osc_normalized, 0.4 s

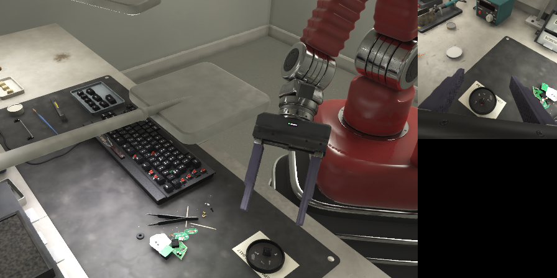R 292 439 121, 18 76 -62, 97 -23 0, 85. Camera 350 953 651, 8 -80 -60, -99 -11 1

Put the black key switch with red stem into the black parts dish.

done
